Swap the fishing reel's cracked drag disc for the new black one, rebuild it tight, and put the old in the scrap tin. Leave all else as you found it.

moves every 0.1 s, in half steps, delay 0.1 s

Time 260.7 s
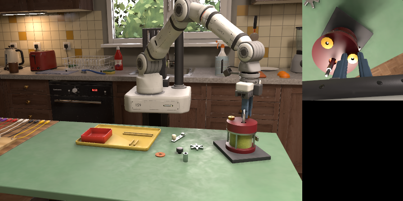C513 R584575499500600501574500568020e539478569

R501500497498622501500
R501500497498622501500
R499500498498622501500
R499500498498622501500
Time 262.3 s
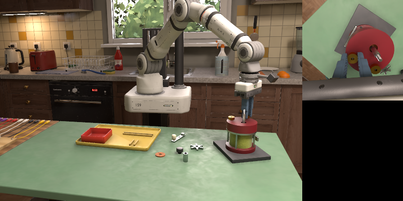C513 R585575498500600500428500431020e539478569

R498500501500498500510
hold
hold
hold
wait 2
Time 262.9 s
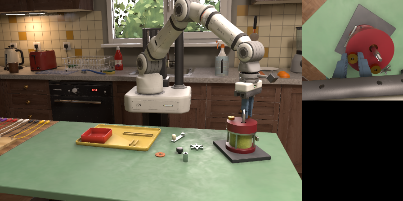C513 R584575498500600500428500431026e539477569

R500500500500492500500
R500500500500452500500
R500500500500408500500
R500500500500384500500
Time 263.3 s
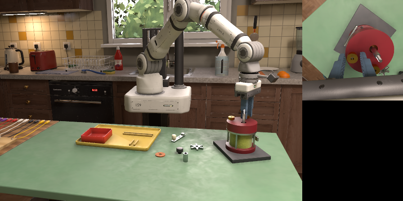C513 R584575498500600500444500417030e539478569

R500500500500378500500
R500500500500378500500
R500498500500378500500
R501498502500378500500
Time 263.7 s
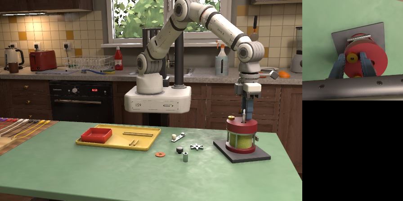C513 R584576498500600500515500401030e539478569

R501500502500378500500
R500500500500378500500
R500500500502378499500
R500500500502376499500
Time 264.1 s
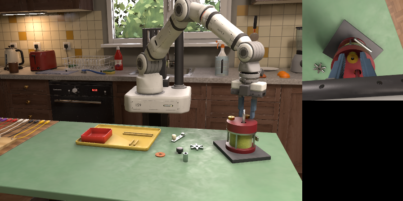C513 R584575498500600500590500455030e539478569

R500500500500376500500
R500500500500378500500
R500498500500378500500
R500500500500378500500
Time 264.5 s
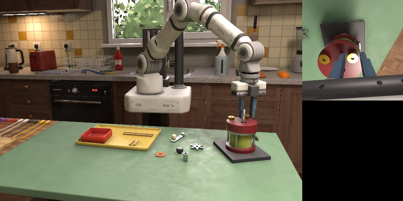C513 R585576498500600500592500539030e539478569

R500500500500378500500
R500500500500378500500
R500498500500378500500
R500498500500378500500
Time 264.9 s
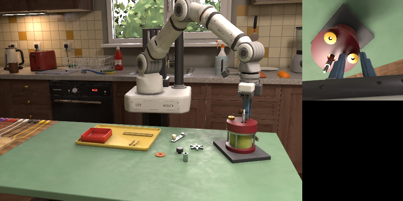C513 R585576498500600500531500595030e539478569

R500498500500378500500
R500500500500378500500
R500500500500384500470
R498500501500424500500
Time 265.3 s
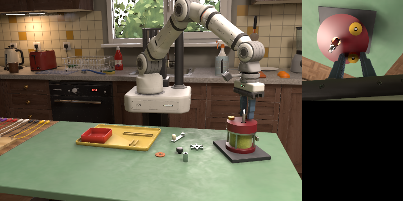C513 R585575498500600500449500586030e539478569

hold
R500500500500496500500
R500500500500508500500
R500500500500548500500
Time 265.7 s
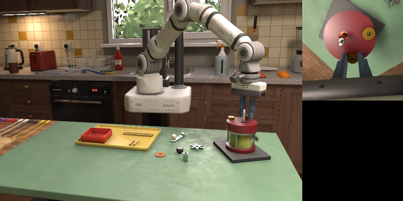C513 R584575498500600500431500572020e539478569

R500500500500592500500
R500500500500616500500
R502500499500622500500
R502500499500622500500
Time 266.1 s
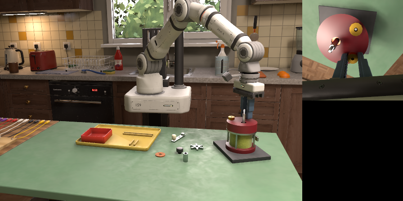C513 R584575498500600500486500599020e539478569

R502500499498622501500
R502500499498622501500
R502500499500622500500
R501500497500622500500
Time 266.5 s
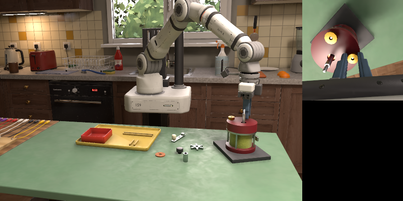C513 R584575499500600500566500575020e539478569

R501500497498622501500
R501500497498624501500
R501500497498624501500
R501500497498622501500
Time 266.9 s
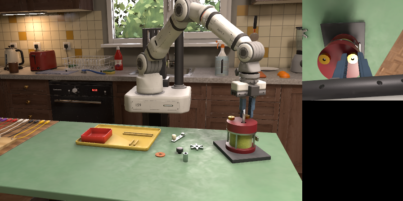C513 R585576499500600500600500499020e539478569

R501500497498622501500
R499500498498622501500
R499500498498622501500
R499500498498622501500
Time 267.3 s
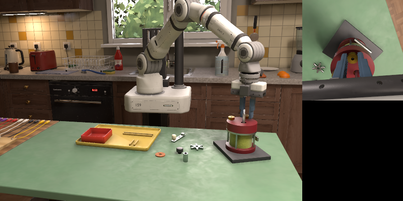C513 R585576499500600500565500424020e539478569

R499500498498624501500
R499500498498624501500
R499500498500622500500
R499500498500622500500
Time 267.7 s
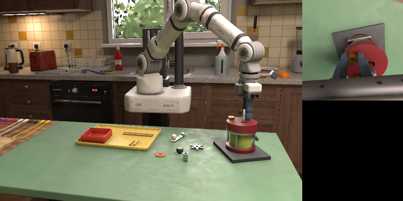C513 R585576498500600500485500401020e539478569

R499500498498614501500
R499500498500576500500
hold
hold
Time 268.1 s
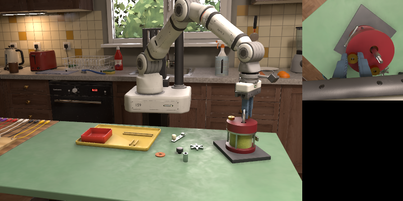C513 R585576498500600500428500430020e539478569

hold
R500500500500500500510
hold
hold
hold
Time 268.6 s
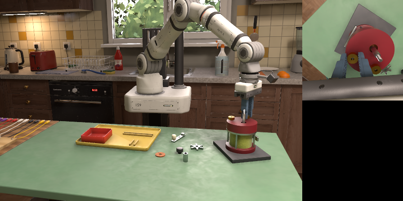C513 R585576498500600500428500431027e539478569

hold
hold
R500500500500474500500
R500500500500428500500
R498498501500392500500
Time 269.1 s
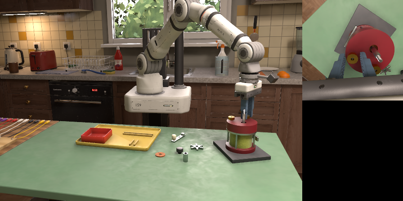C513 R585576498500600500437500423030e539478569

R498498501500380500500
R500498500500378500500
R500500500500378500500
R500500500500378500500
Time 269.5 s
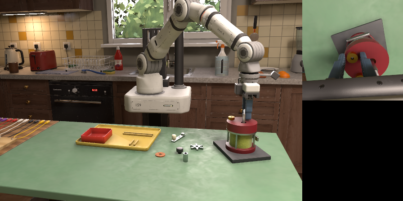C513 R584576498500600500515500401030e539478569

R500500500500378500500
R500500500500378500500
R500500500500378500500
R500500500502378499500
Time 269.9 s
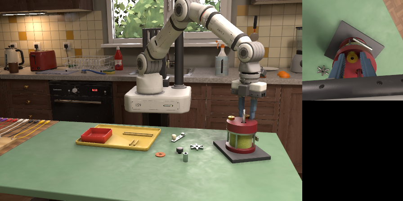C513 R584576498500600500584500446030e539478569

R500500500502376499500
R500500500500376500500
R500498500500378500500
R501498502500378500500
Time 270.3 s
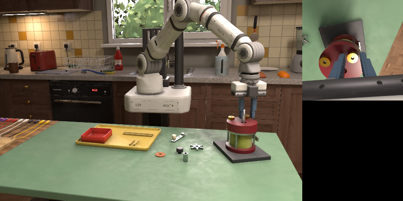C513 R585576498500600500596500529030e539478569

R500500500500378500500
R500500500500378500500
R498500501500378500500
R498500501500378500500
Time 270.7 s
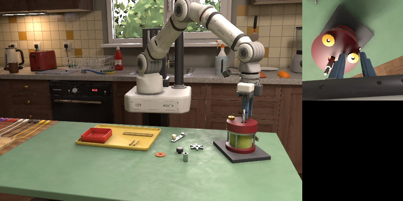C513 R585576498500600500541500591030e539478569

R500500500500378500500
R500498500500378500500
R501500502500378500500
R501500502500402500470
